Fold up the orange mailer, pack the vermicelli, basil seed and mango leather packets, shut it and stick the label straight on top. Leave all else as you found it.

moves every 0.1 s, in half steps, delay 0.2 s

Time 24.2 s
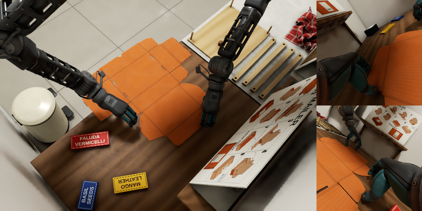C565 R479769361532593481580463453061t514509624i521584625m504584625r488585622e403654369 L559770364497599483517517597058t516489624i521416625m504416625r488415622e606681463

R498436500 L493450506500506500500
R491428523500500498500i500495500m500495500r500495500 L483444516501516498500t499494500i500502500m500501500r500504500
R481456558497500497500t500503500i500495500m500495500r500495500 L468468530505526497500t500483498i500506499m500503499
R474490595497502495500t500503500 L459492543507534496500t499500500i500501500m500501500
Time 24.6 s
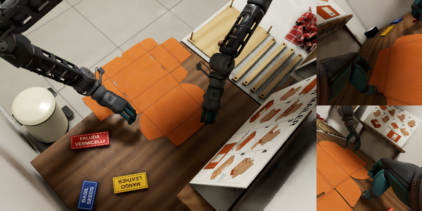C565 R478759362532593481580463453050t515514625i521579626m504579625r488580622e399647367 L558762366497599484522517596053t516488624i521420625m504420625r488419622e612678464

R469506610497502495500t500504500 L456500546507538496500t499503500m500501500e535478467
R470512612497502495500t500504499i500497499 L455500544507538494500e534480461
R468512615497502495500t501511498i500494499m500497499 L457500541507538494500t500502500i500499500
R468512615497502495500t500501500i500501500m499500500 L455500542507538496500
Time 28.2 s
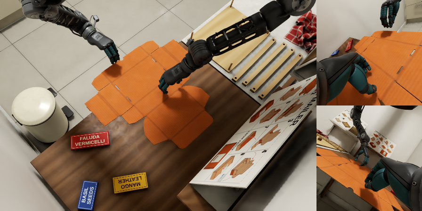C565 R465763428547579461560439449000t515540625i521551626m504550625r488551622e415667412 L524766398505600502592495538049t515485624i521421625m504421625r488420622e618669428

R505490495502502501500t502518492m500495497 L498530500
R512462489508510508500t501509497i499493498m500498499 L500518500
R518434481514518515500t501500499i499498499m500501500
R526416471517516520500
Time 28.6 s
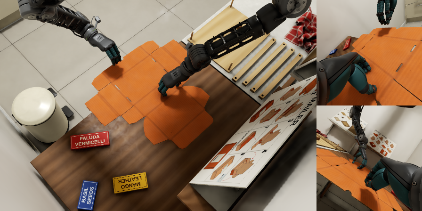C565 R466759426542582462560443444000t515543624i522551626m504549624r488551622e411664410 L524770398504600502592496538048t515485624i521422625m504422625r488420622e616670428

R534412463520508522500t500501499 Li500498500m500498500
R543410450524502523500e443434434
R554412442527502524500e459450417 Li500498501m500498501
R562418433527500524500e476468409 Li500497501
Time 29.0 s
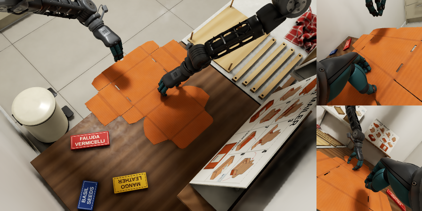C565 R473741418525593474565464433000t514539624i521548625m504549624r488551622e397649401 L524771399504600502592496538049t515485624i521422625m504421625r488420622e616670428

R569430430527500524500e489482420
R572444423527500526500i501501500e496494441 Lm500498501
R574454422529500526500t501504499e507508459
R575468418529500526500
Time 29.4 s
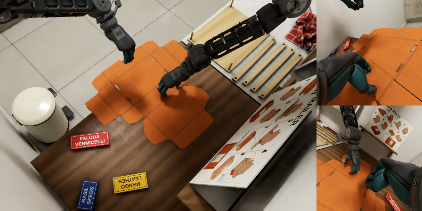C565 R484730406508599490569487429000t514539624i521548625m504550624r488551622e394644385 L524770398504600502592496538049t515485624i521422625m504421625r488420622e616670428

R578482415529500526500e534556488 Li500496500
R561492436521500520500e533554498
R530494472i500502500 Lm499497501
hold
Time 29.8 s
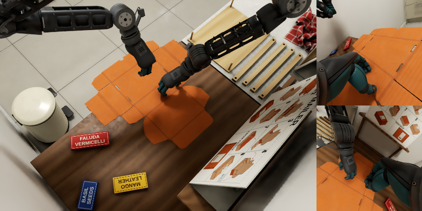C565 R499725390492599509569512428000t514539624i522548625m504550624r488551622e399653381 L524770399504600502592496538050t515485624i521421625m504420625r488420622e616670428

R498502500 Lm499498501
R500502500500500500500 Li500497501
hold
hold
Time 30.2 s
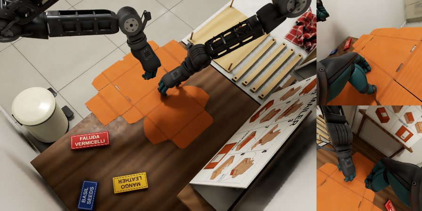C565 R499725390490599510569514429000t514539624i521548625m504550624r488551622e400654382 L524770399503600502592496538049t515485624i521421626m504421625r488420622e616670428

R498500500
hold
Rt501503498
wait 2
R495500505500500498500 Li501497500
R467504533489500490500
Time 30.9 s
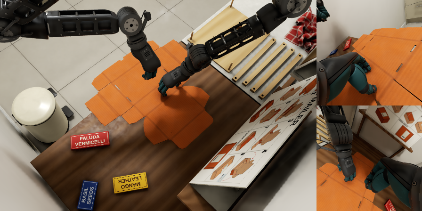C565 R499725390490599510569514429000t514539623i521548625m504550624r488551622e400654381 L524770399503600502592496538049t515485624i521421626m504421625r488420622e616670428

R438510565479500482500e465446509
R420520585473500476500e471450507
R422532587473500474500e483472516 Li500497500m500498501
R424546584473500474500 Lm500497501
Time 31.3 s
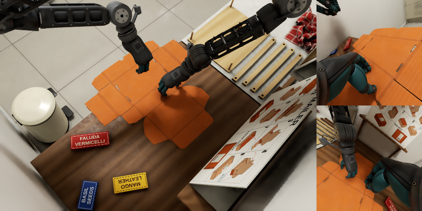C565 R490727400501600498569497428000t514539623i521548625m504550624r488551622e395646383 L524770398503600502592496538049t515485624i521421626m504421625r488420622e616670428

R429558581475500475500 L502504501
R436572573475498475500 L502486501
R444584565476500477500 L501464504t500505500i500493499m500493500r500496500
R452594555481500480500 L492452510500496500500t500514500i500487499m500486499r500486500
